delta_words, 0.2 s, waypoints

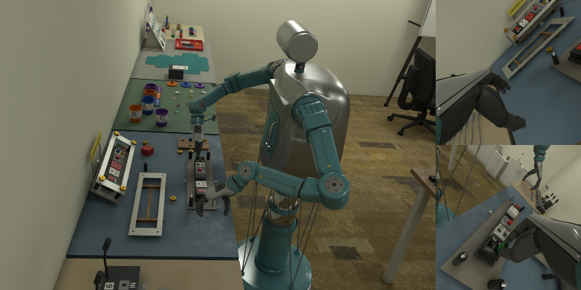R -9 949 1596, -1 100 -3, 5 -3 -100, 3, tips 15 34 124, 16 60 125, 7 44 63. L 67 901 1108, 0 100 0, 100 0 6, 73, tips 15 -3 124, 21 -91 126, 4 -91 125. Base. Camera 1023, 4 49 87, 100 -9 0

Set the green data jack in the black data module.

R right 1 down 3 away 1 cw 1 close 3t501510497i502489496m500500500 L right 0t500500500i500500500m500500500 B500500500
